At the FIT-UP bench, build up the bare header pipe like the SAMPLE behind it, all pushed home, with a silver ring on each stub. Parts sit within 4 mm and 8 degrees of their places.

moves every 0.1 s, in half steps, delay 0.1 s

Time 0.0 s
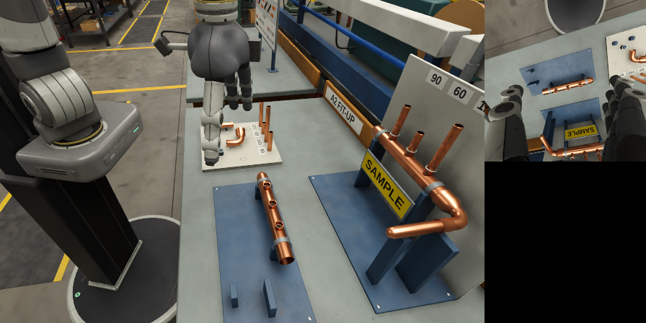C541 R490566354500600500518500598152t500408676i530590678m500590678r470590678e400474386

hold
Ri500503499r500503499
Ri500513494r500513494
Ri500520490r500520490
Ri500528483r500528483
Ri500521485r500521485
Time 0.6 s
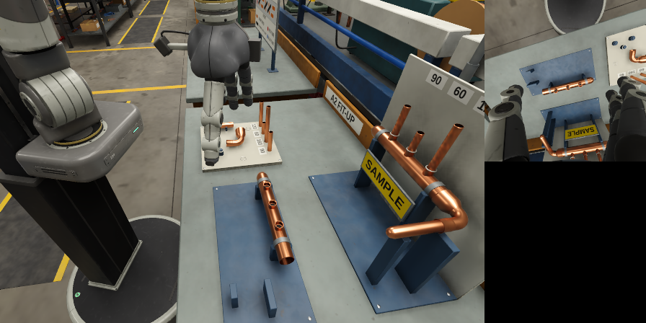C541 R490566354500600500518500598152t500408676i530606671m500590678r470606671e400474386

Ri500511491r500511491
Ri500505496r500505496
hold
Rt500501500i500507494m500499500r500507494
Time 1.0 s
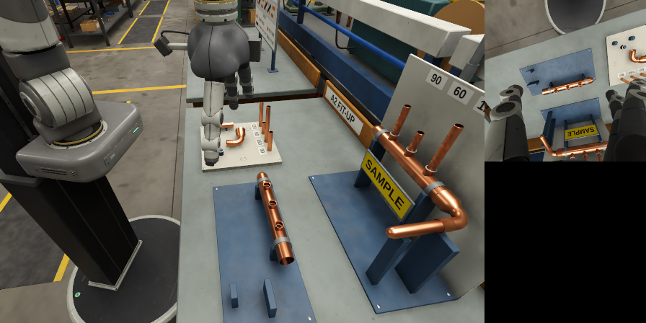C541 R490566354500600500518500598152t500407676i530619662m500590678r470619662e400474386

R501494506500504500500t500509500m500491500
R501486518500508500500t500512500m500488500
R503492536500520500500t500511499m500489499
R506510554500536502500t500509499m500490499
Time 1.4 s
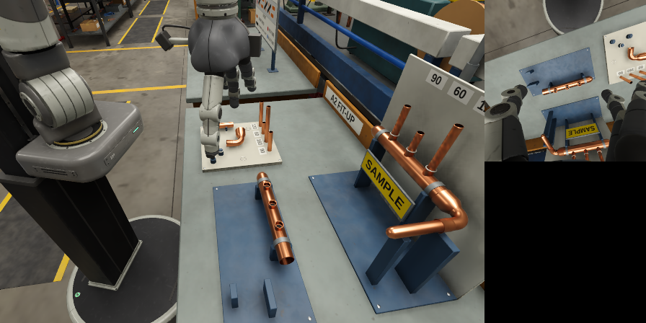C541 R491564356500600500523500597139t500417676i530624657m500579679r470624657e400474387

R509524566500552502500t500507500m500489500
R510530571500564502500t500507500m500488500
R508530574500572502500t500507500m500488500
R507528568500574502500t500507500m500488500
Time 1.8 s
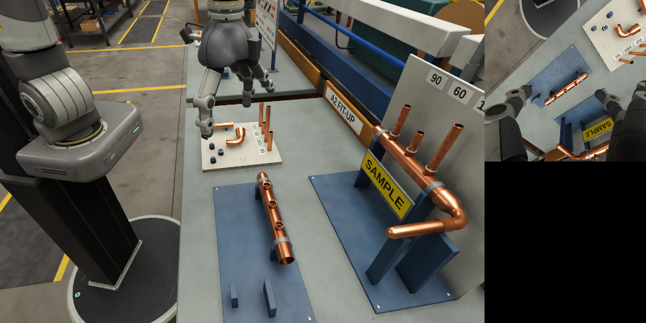C541 R492570371499600500561501579117t500426676i530625657m500566678r470625657e400474388

R508526562500574502500t500508500m500488500
R508526560500574502500t500508500m500488500
R508526560498576502500t500509500m500488500
R507524558498576502500t500509500m500488500
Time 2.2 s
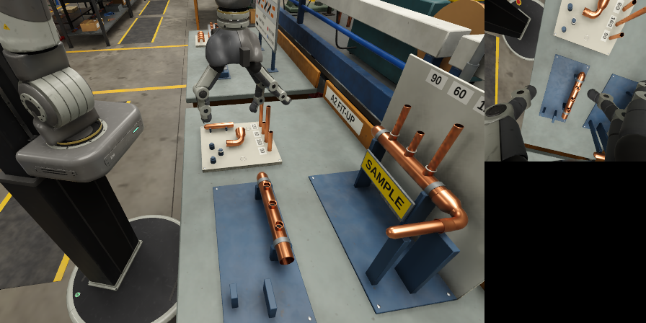C541 R494576385497600500594503533094t500434676i530625657m500551678r470625657e403474389

R506524554498576502500t500510499m500495500
R506524554498578502500t500510499m500496500
R506522552498578502500t500510500m500498500
R506522552498576502500t500510500
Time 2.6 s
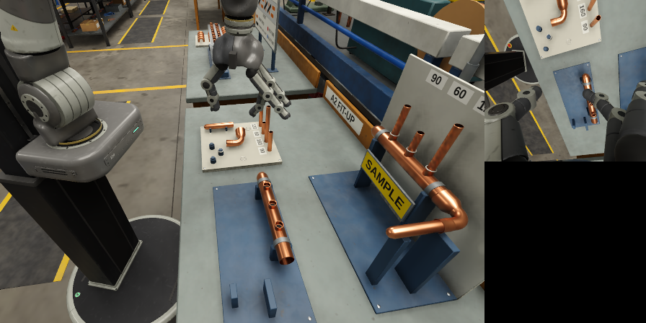C541 R496581397495600501597505474075t500445676i530625657m500543678r470625657e408475389

R506524552496578503500t500502500m500495499
R508524551496580503500t500501500m500499500
R508524551496580503500t500505500
R506524554497580505500t500505500
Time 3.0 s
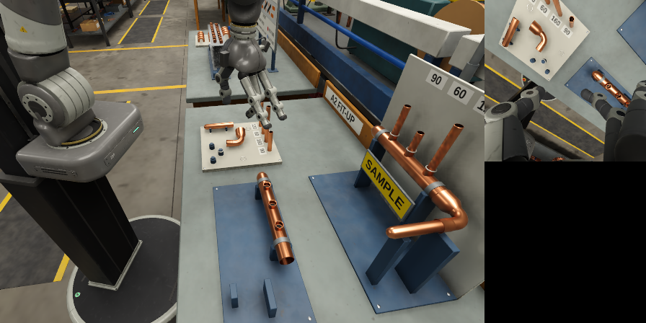C541 R497586408493600502565506424067t500450676i530625657m500541678r470625657e413476390

R506524554495580505500t500505500
R506524554494580503500t500506499i500499501m500491498r500499501
R506526554494580503500t500502500i500500499m500501500r500500499
R506528554493580503500t500501500m500502500
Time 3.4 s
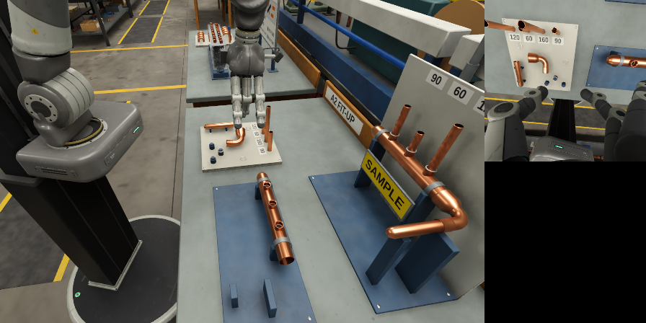C541 R499592420491600503509503400058t500456676i530624657m500537677r470624657e420478392

R506530554493580503500
R507530558493580503500i500503497r500503497
R505532558493580503500i500503497r500503497e534516520
R506536562493580503500i500503497r500503497
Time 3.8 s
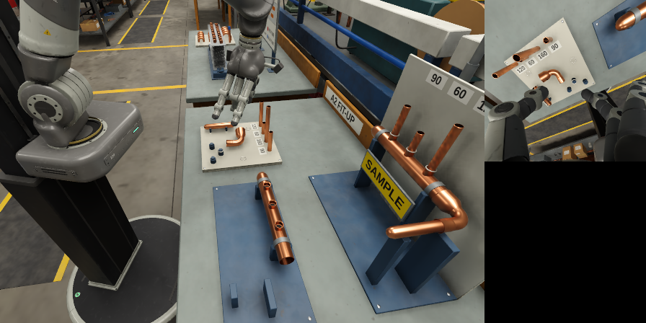C541 R500598433489599503450497414062t500456676i530620661m500541678r470620661e427481397

R506540562493580503500
R502538555494566503500i500503497r500503497
R503532538496546503500i500506495r500503497
R501528526496534503500r500503497
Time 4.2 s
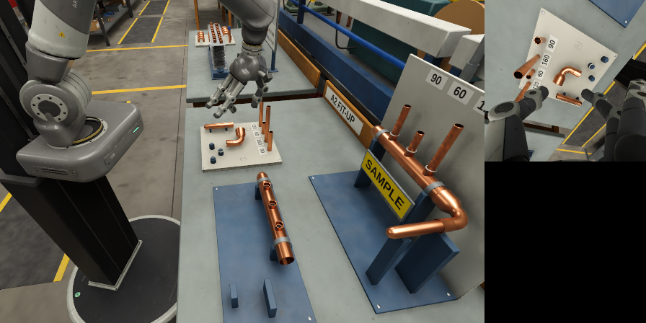C541 R501607445487599504413491452062t500456676i530618663m500541678r470618663e435485403

R501528524496530501500i500505496r500503497
R501528526496530501500i500503497r500504496e510512529
R498534523498528502500e502512551
R495548517498524500500r500506495e495514568
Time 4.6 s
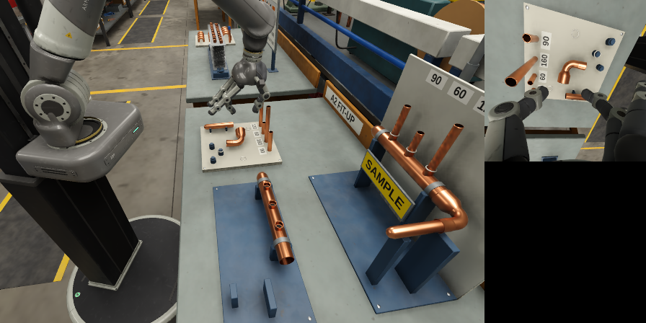C541 R501613451486599504404488474062t500456676i530624658m500541678r470615665e439489408

R492558512498520500500e496520572
R493558507498516500500e499524565
R494554503r500505496e503522548
R494542501r500505496e504516530
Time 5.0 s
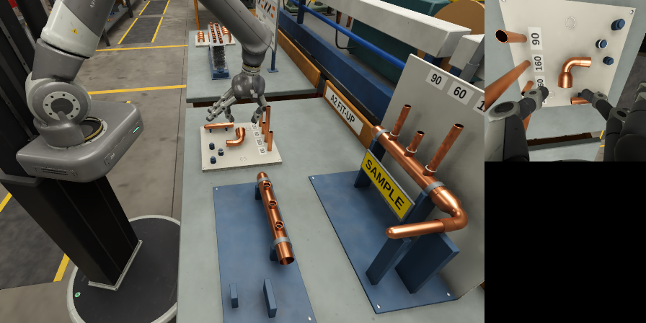C541 R500625453486599504402486488062t500456676i530625657m500541678r470618663e438493423

R496520501r500505496
Rr500504496
Rr500503497
hold
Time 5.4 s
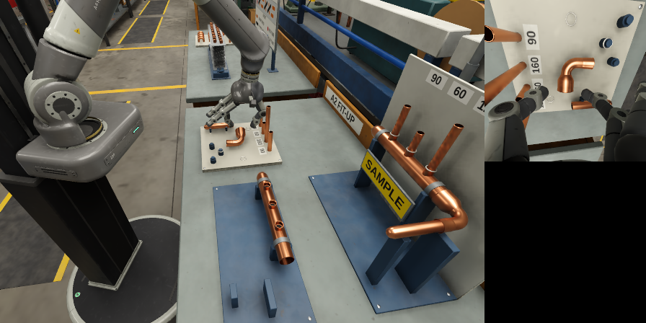C541 R499630454486599504402487488062t500456676i530625657m500541678r470623659e439495427

R500508500498500500500t500505500m500496500
R496526501496500503500e507518527
R494538503497500505500t500505500m500496500e508526539
R493542503t500505500m500496500e505526538
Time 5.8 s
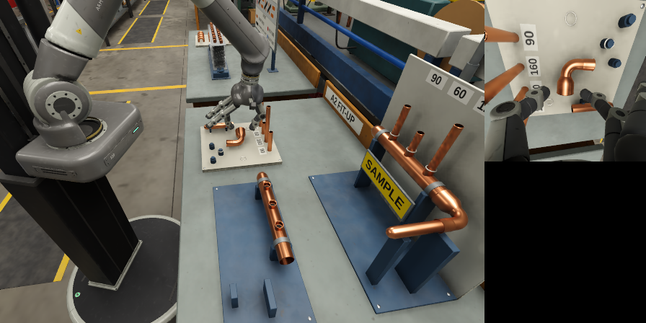C541 R499633454485599503402485488056t500459676i530625657m500538678r470625657e440497430

R494536501t500505500m500496500e502520530
R496524499t500505500m500496500e500514522
R498514498t500505500m500496500
Rt500505500m500496500
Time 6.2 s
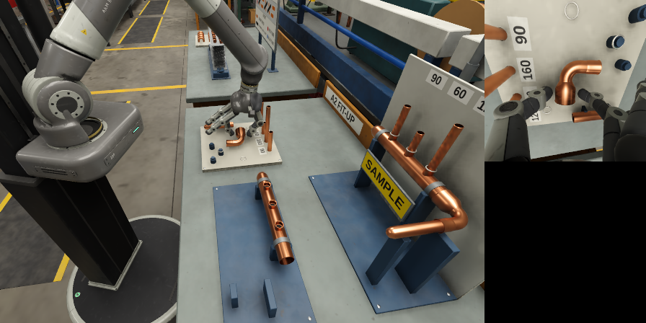C541 R498640454484599502402485488046t500465676i530625657m500534678r470625657e441502437

Rt500505500m500496500
R498504500m500496500
Rt500504500m500496500
Rt500504500m500500501
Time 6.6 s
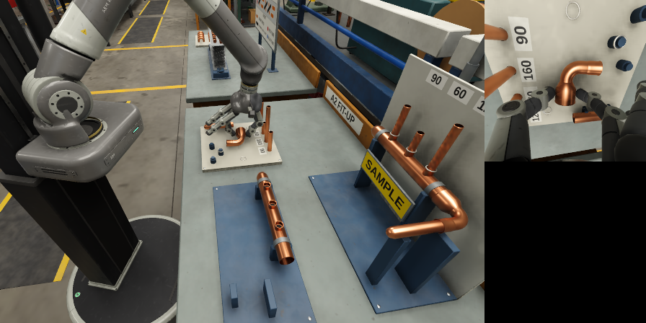C541 R498640454485599502402485488038t500469676i530625657m500530678r470625657e441502437

Rt500508498i500498502m500487496r500498502
Rt500519493i500493506m500469488r500493506
Rt500528488i500493506m500455478
Ri500492506m500458480r500492506
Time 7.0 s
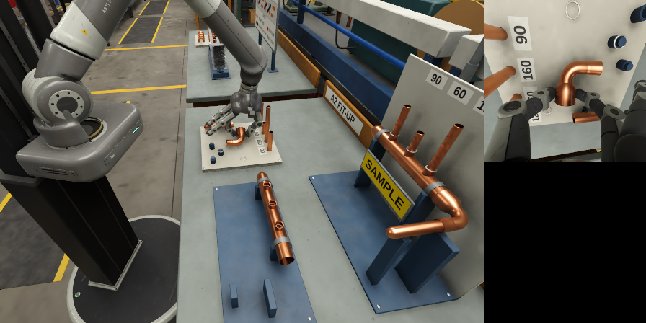C541 R498640454485599502402485488032t500472675i530621660m500527677r470621660e441502437

Rt500528488i500492506m500457479r500492506
R500498498t500528489i500492506r500492506
R500490500i500492505r500492505e491498506
R500480500i500492505r500492505e482494512
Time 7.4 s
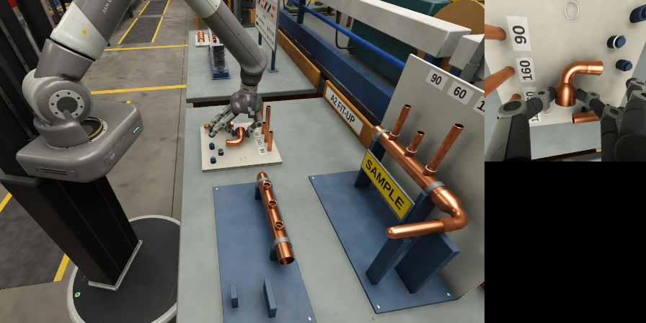C541 R498640454484599502402484488031t500473674i530612667m500527677r470611667e441502437

R498472500i500492505r500492505e478492514
R497468496i500492505r500492505e474490513
R494466489i500492504r500492504e472484503
R482468473498500498500
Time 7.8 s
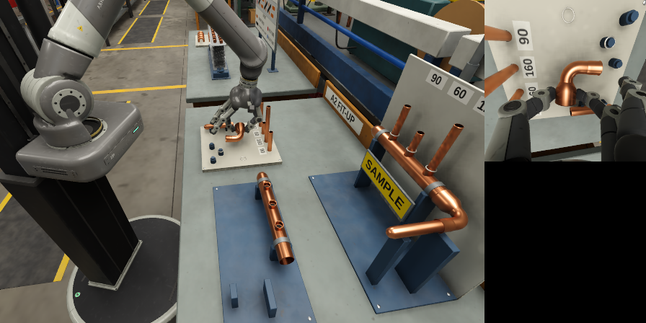C541 R497634454484599503402485488031t500473674i530602673m500527677r470602673e436500440

R470476451
R460486430498500500500i500496501r500497501
R453490417496500501500
R454490409496500499500
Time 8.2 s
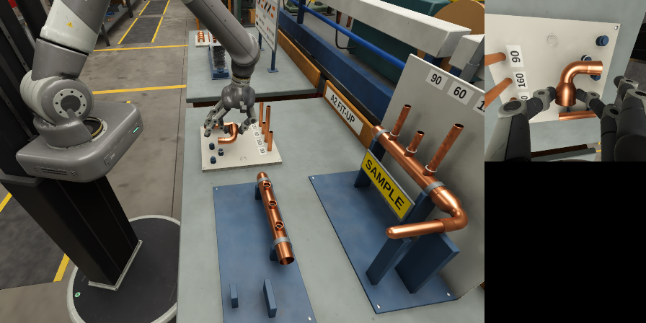C541 R490630442485599502402485489031t500473674i530595676m500527677r470596676e430494435

R463490403496500499500
R476492397494500499500
R486492397
R494490397494498499500
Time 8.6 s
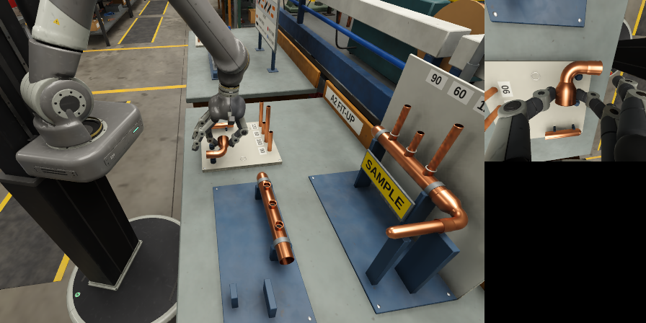C541 R483628420487599499402487489031t500473674i530594676m500527677r470595676e426487425

R500490394494498499500
R506490395494500499500
R512490396494500499500
R515490397493498497500
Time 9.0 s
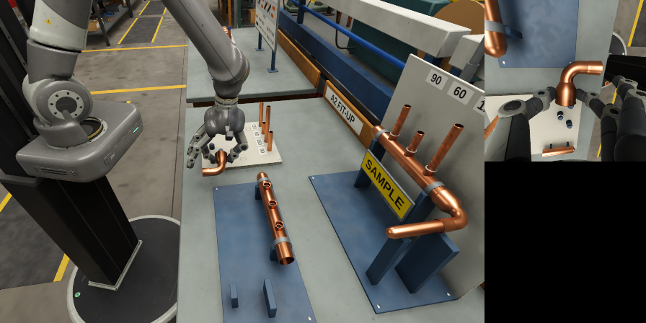C541 R483626397488599496402487489031t500473674i530594676m500527677r470595676e427485418

R517490397493500497500
R519490397493500497500
R521492398494500499500
R523492400494498499500
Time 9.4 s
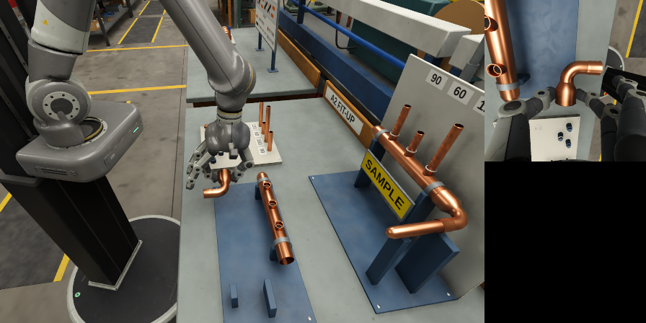C541 R487624374489599492401488488031t500473674i530594676m500527677r470595676e431485412

R525490399493498497500
R527490399493500497500
R531490400493500497500
R538490403493500497500
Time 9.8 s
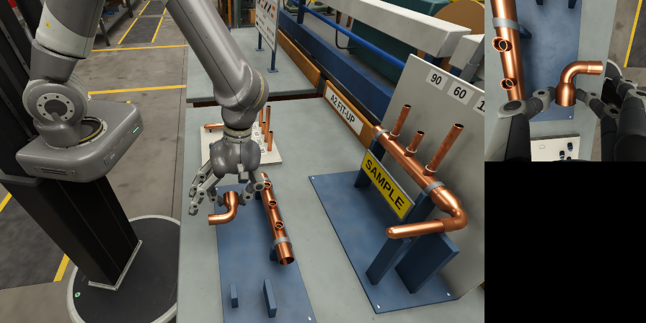C541 R493622351490599488401489488031t500473674i530594676m500527677r470595676e439488406

R543490406493500497500e541524461
R550492411
R559492415495498497500
R568494422495498497500
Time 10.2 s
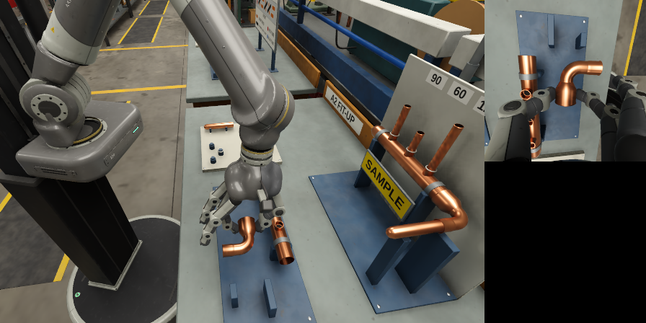C541 R503620331491598485401490488031t500473674i530594676m500527677r470595676e449494398

R574496431
R573502437496500499500
R565514447
R546530463
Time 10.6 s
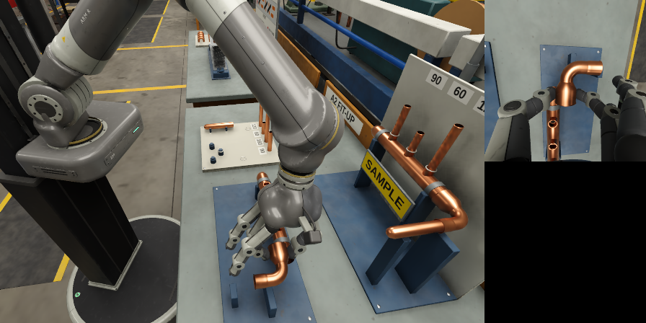C541 R519620316492598482401489488031t500473674i530594676m500527677r470595676e460504390

R523546481
R507550495
R502540502
R500524502
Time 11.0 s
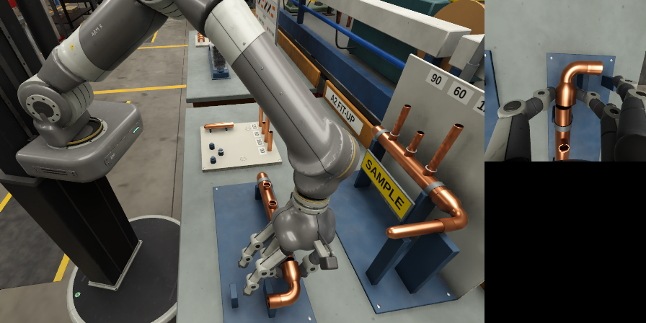C541 R524629312492598482401490488031t500473674i530594676m500527677r470595676e467513385

R498510500500500498500
hold
hold
hold
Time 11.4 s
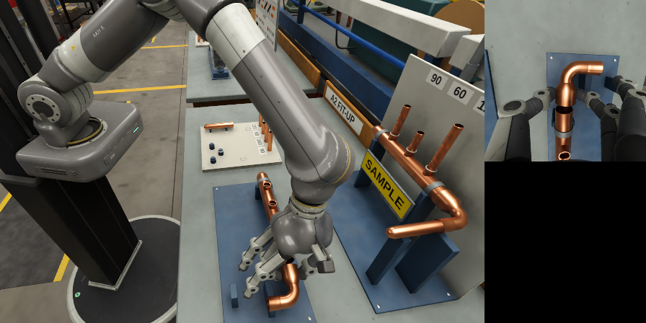C541 R524632312493598482401491488031t500473674i530594676m500527677r470595676e468514385

R502500510498500500500
R501500518496500501500
R501500518496500501500
R500500510
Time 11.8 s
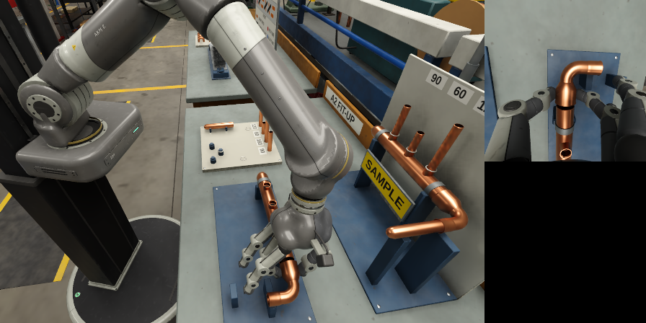C541 R524632314493598480401490488031t500473674i530594676m500527677r470595676e468514387

R497500507
R498500509
R500500510
R500500508
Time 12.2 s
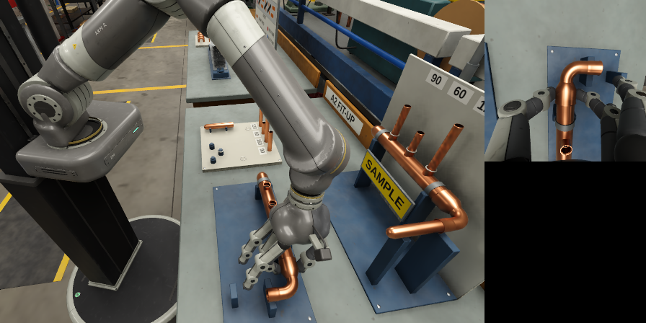C541 R524632316493598480401490488031t500473674i530594676m500527677r470595676e468514389

R498498511
R498498511
R499498506
hold
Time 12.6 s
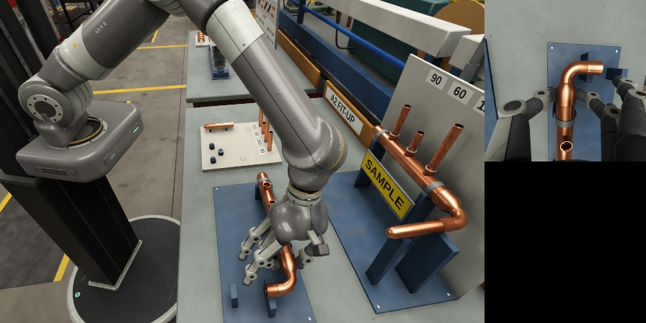C541 R523632318493598480401490488031t500473674i530594676m500527677r470595676e468513390

hold
R500498508
R499498515
R497498517
R499498515
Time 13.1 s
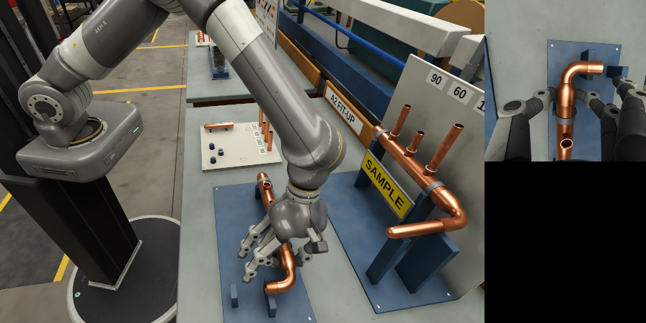C541 R523632319492598480401490488031t500473674i530594676m500527677r470595676e467513391

R499498515
R498498513
R500498510
R500500508
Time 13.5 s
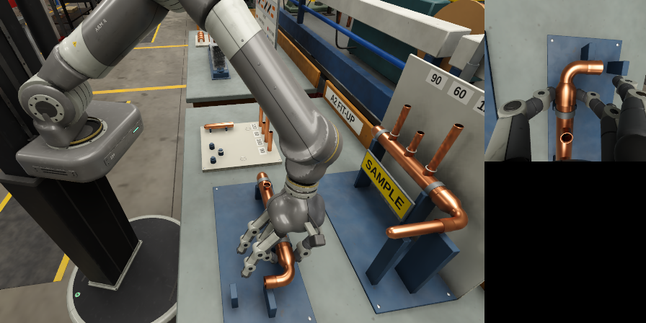C541 R523632322493598479401490488031t500473674i530594676m500527677r470595676e467512393

R499500504
R500500500
hold
hold
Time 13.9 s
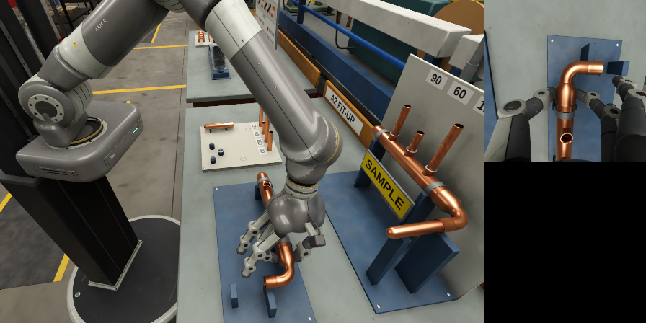C541 R523632322493598480401490488031t500473674i530594676m500527677r470595676e467512393

Rt500521493m500466486
R500502500t500507498m500488497
Rt500499500m500501500
R500500502t500498500m500502500
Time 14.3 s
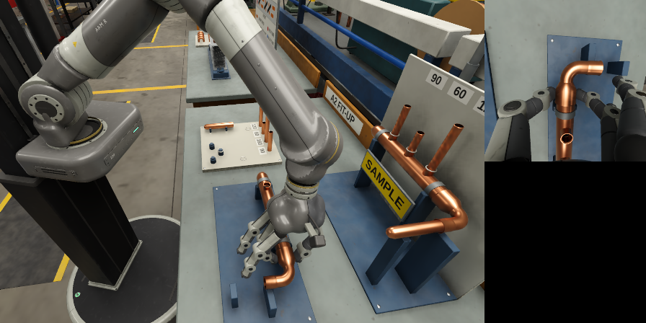C541 R523632322493598480401490488033t500472675i530594676m500528677r470595676e467512393

R501490504t500497500m500502500
R501476506500498500500m500501500
R502452512500494502500t500497500i500504498m500501500r500504498
R500438522500492502500t500498500
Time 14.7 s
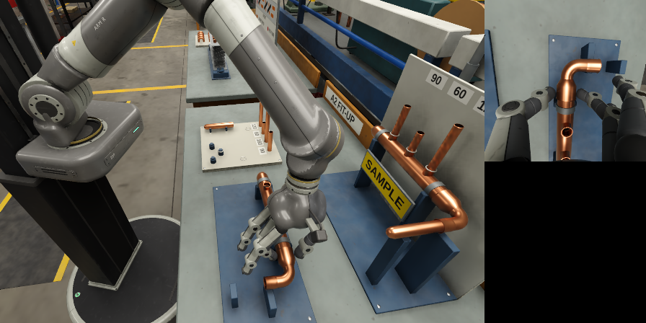C541 R523628323493598480401490487039t500469675i530594676m500531678r470595676e466511393

R494442542502488502500t500498500i500515492r500514492
R486454564503484504500t500498501i500519489m500501500r500520488
R477466582503478504500t500498501r500519488
R472478595503474504500i500515490m500501500r500514490
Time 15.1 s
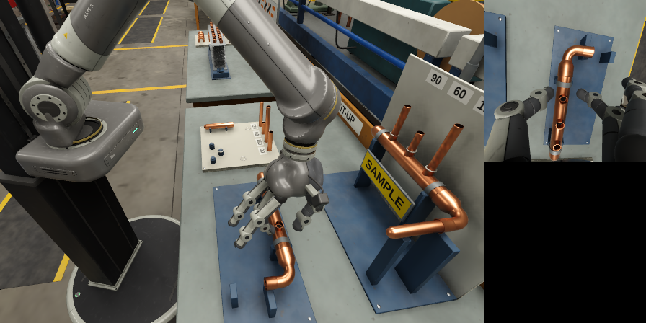C541 R521617334493598480404489476042t500467675i530610667m500532678r470612667e458502398

R469488600503472506500t500499500i500511492r500509493e445458533
R468492598503472506500t500499500i500508494e448464526
R467496600503468506500r500503497e448466526
R467498600503466506500e450470524
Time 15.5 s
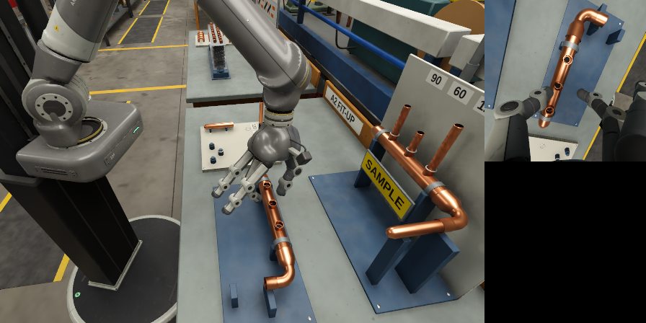C541 R514614355495598481412487455044t500465676i530624658m500532678r470624658e446493406

R467498600503464507500r500501499e453474519
R466500598503464507500
R467502600503464506500
R467502600503462506500
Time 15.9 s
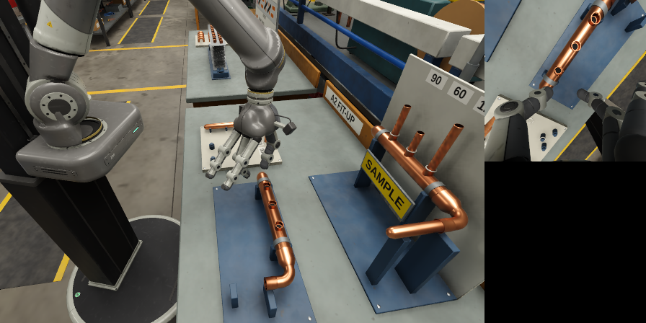C541 R507614378496598481428484432044t500465676i530624657m500533678r470625657e435487411

R467502600503462506500
R466502598503462506500
R464504599503462506500
R467504600503462506500
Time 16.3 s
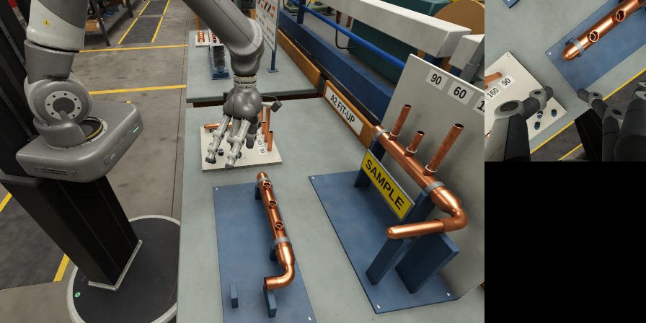C541 R499614400498598482452483414044t500465676i530624657m500533678r470625657e426483414

R467506600503462506500
R467504600503464506500
R466504598503466504500
R466506598501468504500
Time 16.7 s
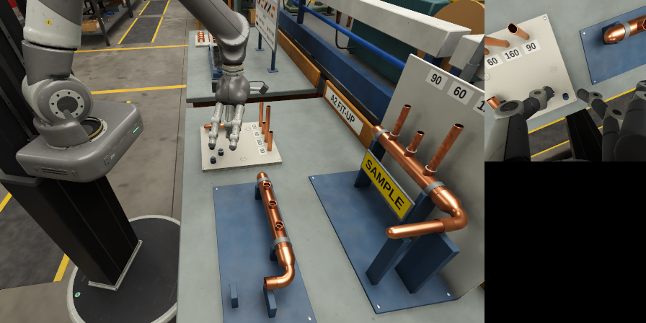C541 R492615422500599483479483404044t500465676i530624657m500533678r470625657e421482417

R465508601501470504500
R467508600503472504500
R466508598503474504500
R466510596503476504500
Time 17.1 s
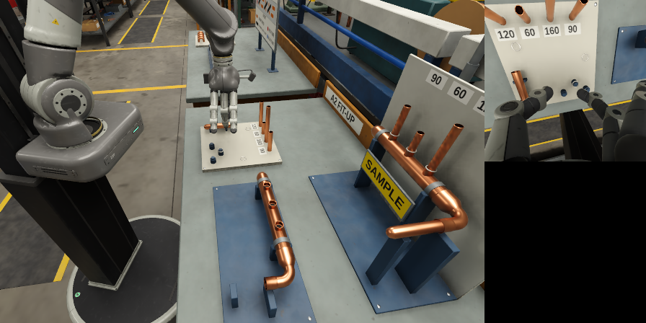C541 R484617444501599484501484401044t500465676i530624657m500533678r470625657e418483422

R468514596502480502500
R469520592500486502500
R475532570500492502500
R484542544
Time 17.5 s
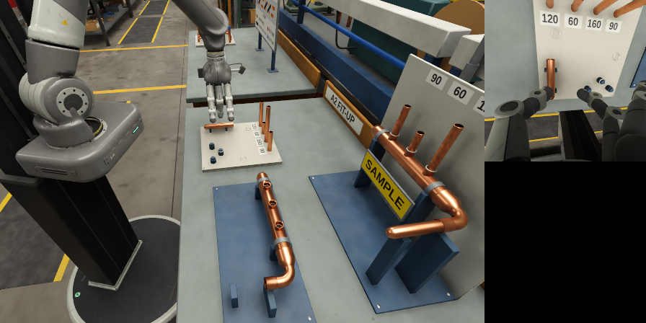C541 R477621465502599484515484402044t500465676i530624657m500533678r470625657e418486431

R494548520
R499544504
R502526498
R502508498
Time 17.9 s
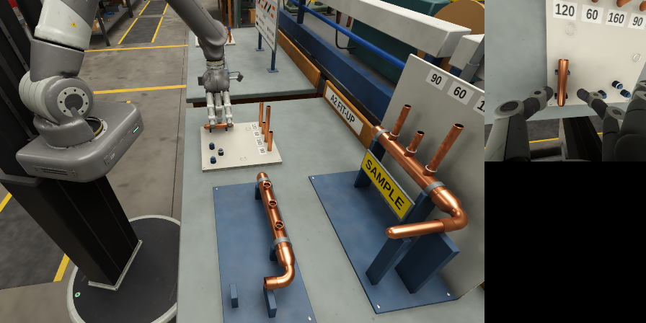C541 R476631469501599484515484403044t500465676i530624657m500533678r470625657e421491438

hold
hold
R498514500500502500500t500505500m500495500
R498530502500504500500
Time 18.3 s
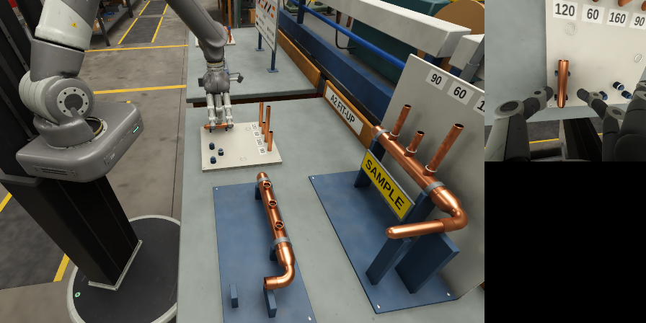C541 R476631469502599484515484402044t500465676i530624657m500532678r470625657e421491438

R500536502500504500500
R500532500t500505500m500495500
R500522500t500505500
R500514500m500496500
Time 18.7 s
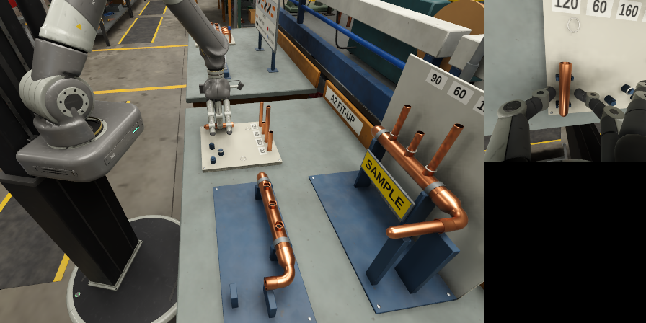C541 R476639469501599484513484402032t500471676i530624657m500526678r470625657e424495442

R500508500t500505500m500496500
Rt500504500m500496500
Rt500504500m500496500
Rt500504500m500496500
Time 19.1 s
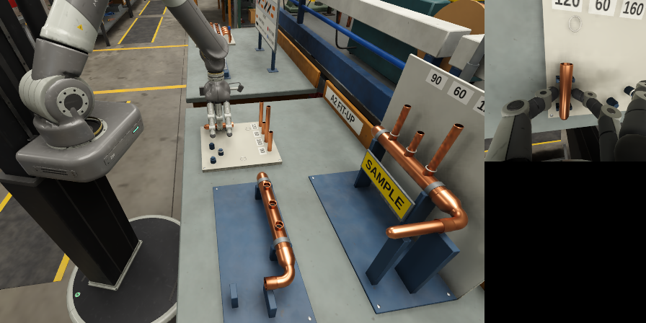C541 R476640469501599484513484402022t500476676i530624657m500522678r470625657e425496443

Rt500504500m500496500
Rt500501500m500499500
Rt500510496i500498501m500483493r500496503
Rt500521491i500495504m500467484r500493506
Rt500528486i500493506m500458476r500493506
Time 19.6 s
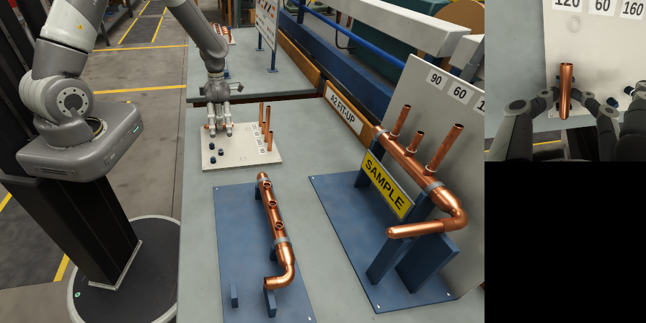C541 R476640469501599484513484402016t500479676i530622659m500518677r470622659e424496443

Rt500528486i500492506m500460477r500492506
R500498500t500529486i500492506m500460477r500492506
R500492500i500492506r500492505
R500484500i500492505r500492505
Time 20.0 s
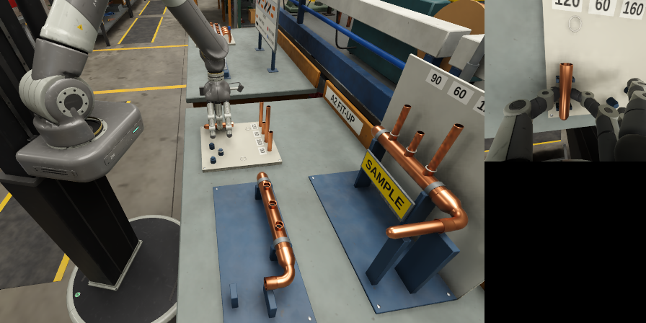C541 R476640469501599484513484402014t500480675i530613666m500517677r470613666e424496443

R500476500i500492505m500459477r500492505
R500470498i500492505r500492505
R502468487i500492505r500492505
R503470473r500491504
